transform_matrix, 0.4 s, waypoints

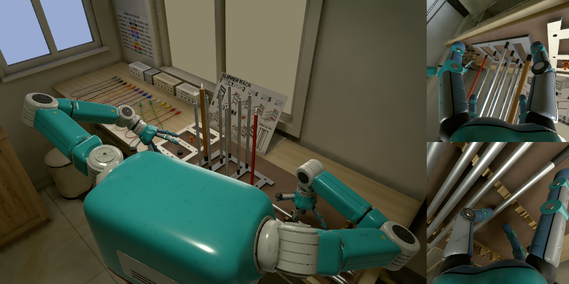R 388 -234 70, 2 1 -100, 97 -26 1, 27, tips 0 -20 123, 96 0 108, 0 20 123, -97 0 108. L 377 321 191, 23 -72 -66, 9 69 -72, 126, tips 0 73 123, 73 0 123, 0 -73 123, -73 0 123. Base. Camera -363 -321 946, 69 40 -61, 48 -88 -3
right matrix: 0.255 0.967 0.015 0.388 0.967 -0.256 0.014 -0.234 0.017 0.011 -1.000 0.070; gripper: 0.027; thumb: 0.000 -0.020 0.123; index: 0.096 0.000 0.108; middle: 0.000 0.020 0.123; ring: -0.097 0.000 0.108
left matrix: -0.969 0.089 0.229 0.377 -0.107 0.688 -0.718 0.321 -0.222 -0.720 -0.658 0.191; gripper: 0.126; thumb: 0.000 0.073 0.123; index: 0.073 0.000 0.123; middle: 0.000 -0.073 0.123; ring: -0.073 0.000 0.123
base: 0.000 0.000 0.000

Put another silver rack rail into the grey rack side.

right matrix: 0.298 0.955 -0.009 0.385 0.955 -0.298 0.000 -0.237 -0.003 -0.009 -1.000 0.067; index: 0.097 0.000 0.108; ring: -0.096 0.000 0.108
left index: 0.072 0.000 0.123; ring: -0.072 0.000 0.123
